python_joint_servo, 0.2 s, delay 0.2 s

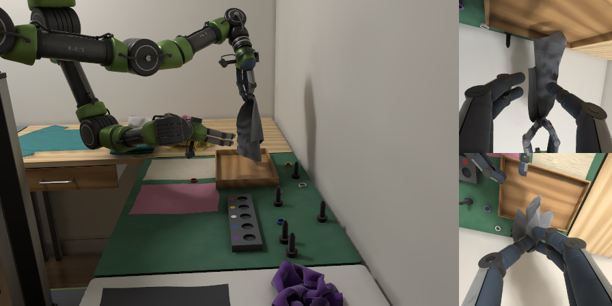R joints -34 71 39 -44 -111 -89, 705 107 268, 8 0 -100, -32 95 -2, 0, tips 0 -9 146, 12 4 147, -12 4 146. L joints -42 22 84 -81 -112 -24, 628 34 150, 85 42 -32, -44 90 0, 30, tips 0 24 146, 12 -23 147, -12 -24 146. Torso joints 554. Base. Camera 590 -1149 509, 4 94 -33, 100 -5 -2
right.servo_j([-0.595, 1.240, 0.675, -0.775, -1.941, -1.561])
right.gripper.move(0.000)
right.move_thumb(0.000, -0.009, 0.146)
right.move_index(0.012, 0.004, 0.147)
right.move_middle(-0.012, 0.004, 0.146)
left.servo_j([-0.729, 0.389, 1.462, -1.417, -1.954, -0.419])
left.gripper.move(0.030)
left.move_thumb(0.000, 0.024, 0.146)
left.move_index(0.012, -0.023, 0.147)
left.move_middle(-0.012, -0.024, 0.146)
torso.move(0.554)
base.move(0.000, 0.000, 0.000)

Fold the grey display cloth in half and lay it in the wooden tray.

right.servo_j([-0.595, 1.239, 0.677, -0.776, -1.942, -1.561])
right.move_thumb(0.000, 0.005, 0.139)
right.move_index(0.012, -0.007, 0.142)
right.move_middle(-0.012, -0.005, 0.142)
left.servo_j([-0.676, 0.503, 1.318, -1.406, -1.951, -0.383])
left.gripper.move(0.021)
left.move_thumb(0.000, 0.019, 0.145)
left.move_index(0.012, -0.018, 0.146)
left.move_middle(-0.012, -0.020, 0.146)
